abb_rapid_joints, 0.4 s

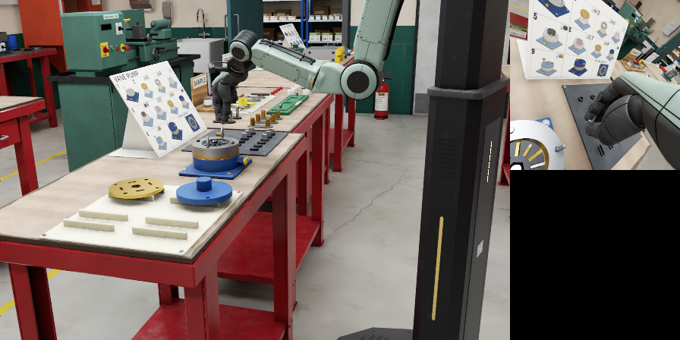R joints -16 5 105 -28 -80 42, 602 60 134, 6 -3 -100, 87 -49 6, 0, tips 19 45 148, 30 64 150, 8 64 150, -13 51 67. Torso joints 813. Base. Camera -507 1352 490, 58 -76 -30, -80 -60 -2
MoveAbsJ [-15.6,5.3,105.3,-27.6,-80.4,41.9], vmax, fine, tool0;
g_MoveTo 0.0;
Set_thumb [19.3,44.7,148.1];
Set_index [30.3,63.6,150.1];
Set_middle [7.8,63.5,149.7];
Set_ring [-13.5,51.4,67.4];
Set_torso [813.4];
Set_base [0.0,0.0,0.0];

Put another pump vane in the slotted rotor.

MoveAbsJ [-23.1,1.7,112.6,-17.4,-77.9,25.1], vmax, fine, tool0;
Set_thumb [20.4,55.2,144.8];
Set_index [29.1,58.1,148.1];
Set_middle [7.3,58.5,147.3];
Set_ring [-13.4,50.5,68.0];
Set_base [-0.1,0.0,0.0];
